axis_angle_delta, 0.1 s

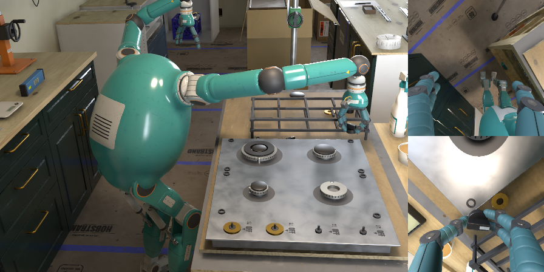R 379 -715 100, 0 0 -100, -7 100 0, 25, tips 0 -20 144, 12 21 146, -12 23 146. L 446 242 231, 0 1 -100, 0 -100 -1, 126, tips 0 75 145, 12 -74 147, -12 -74 147. Base. Camera -1020 -1484 868, 59 67 -45, 73 -68 -5

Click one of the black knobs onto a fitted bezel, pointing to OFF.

right position: -2.0 -0.4 0.5; rotation: 0.00 0.01 -1.00 18.1; gripper: 1.0; thumb: 0.0 4.0 -2.5; index: 0.0 -3.5 -1.8; middle: 0.0 -3.6 -1.8
left position: 0.0 0.0 0.0
base: 0.0 0.0 0.0
